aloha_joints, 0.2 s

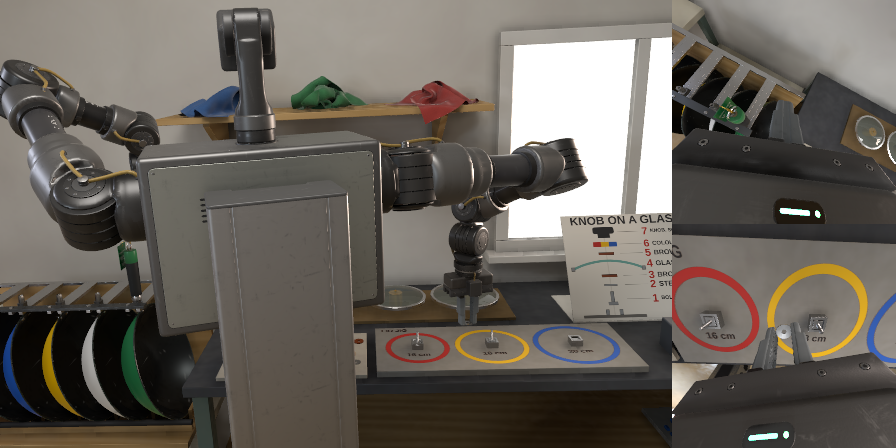R joints 81 81 -112 113 -62 -13 -58, 331 -518 889, 0 0 -100, -4 -100 0, 20. L joints 123 25 -125 115 -56 -26 -6, 633 200 1170, 71 0 -71, -1 -100 0, 0. Torso joints 826. Base. Camera -852 98 1497, 94 -23 -26, -25 -97 -5
[2.146, 0.444, -2.181, 2.000, -0.980, -0.452, -0.096, 0.00, 1.411, 1.406, -1.947, 1.973, -1.081, -0.224, -1.017, 0.18, 0.826, 0.000, 0.000, 0.000]

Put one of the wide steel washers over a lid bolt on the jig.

[2.145, 0.444, -2.182, 1.998, -0.979, -0.451, -0.098, 0.00, 1.387, 1.483, -1.946, 1.908, -1.042, -0.192, -1.157, 0.16, 0.826, 0.000, 0.000, 0.000]
